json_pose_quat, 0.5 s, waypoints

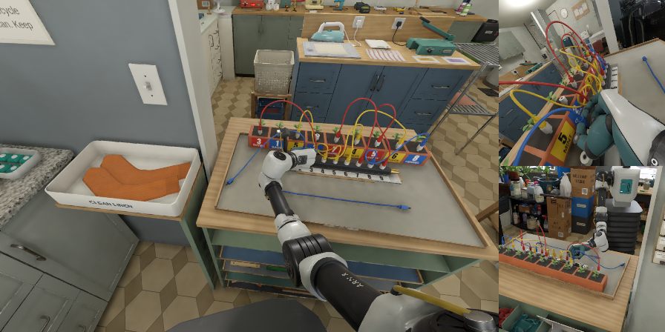R 649 -377 83, 81 -34 -47, -38 -93 1, 2, tips 18 35 106, 18 58 107, 7 45 62, -10 43 56, -22 42 51. Base. Head -13 45. Camera 80 -22 644, 67 -16 -72, -23 -97 0
{"arm": {"position": [0.649, -0.377, 0.083], "rotation": [0.105, 0.842, -0.161, 0.504], "gripper": 0.002, "thumb": [0.018, 0.035, 0.106], "index": [0.018, 0.058, 0.107], "middle": [0.007, 0.045, 0.062], "ring": [-0.010, 0.043, 0.056], "little": [-0.022, 0.042, 0.051]}, "base": [0.000, 0.000, 0.000], "head": [-0.227, 0.785]}

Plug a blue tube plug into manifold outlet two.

{"arm": {"position": [0.649, -0.377, 0.077], "rotation": [0.109, 0.845, -0.156, 0.500], "gripper": 0.000, "thumb": [0.018, 0.044, 0.101], "index": [0.020, 0.049, 0.102], "ring": [-0.011, 0.043, 0.056], "little": [-0.021, 0.042, 0.052]}, "base": [0.000, 0.000, 0.001], "head": [-0.229, 0.785]}
